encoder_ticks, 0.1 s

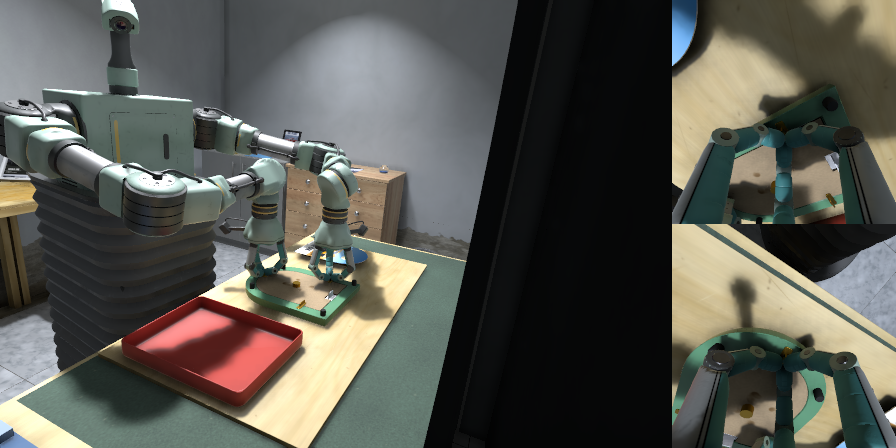R joints 77 -2 -89 97 -140 114 143, 389 104 29, 0 0 -100, -13 99 0, 2, tips 0 -11 132, 7 4 133, -7 5 133. L joints 78 36 -84 94 -135 109 30, 528 190 32, 0 0 -100, 99 13 1, 2, tips 0 10 132, 7 -4 133, -8 -5 133. Torso joints 335. Base. Camera 984 -553 443, -50 82 -30, 84 54 8
2927,2030,1038,3153,454,3343,3676,2,0,-11,132,7,4,133,-7,5,133,2939,2456,1090,3113,514,3283,2390,2,0,10,132,7,-4,133,-8,-5,133,335,0,0,2048

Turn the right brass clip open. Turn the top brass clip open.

2931,2029,1032,3153,463,3334,3643,0,0,2,124,-8,-5,118,8,-4,118,2933,2455,1097,3112,508,3287,2425,0,0,8,131,4,-2,130,-2,-1,129,334,0,0,2048
